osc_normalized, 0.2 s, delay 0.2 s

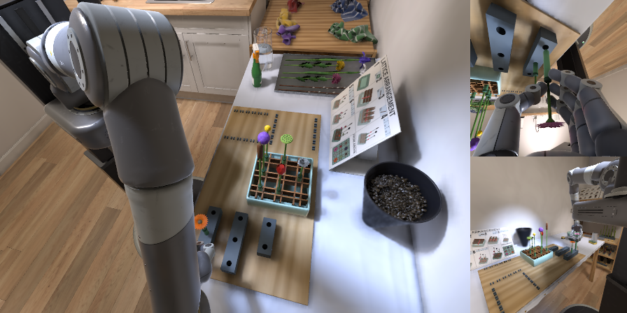R 421 -121 168, -53 37 -76, -66 -75 10, 2, tips 0 -14 176, 30 8 177, 0 11 179, -30 6 177. Base. Camera 682 -148 835, -42 42 -80, 79 60 -10

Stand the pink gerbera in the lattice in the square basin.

[0.001, 0.000, 0.002, 0.000, 0.000, 0.000, 1.00, 0.000, 0.000, 0.000, 0.000, 0.000, 0.000, 0.000, 0.000, 0.000, 0.000, 0.000, 0.000, 0.000, 0.000, 0.000]
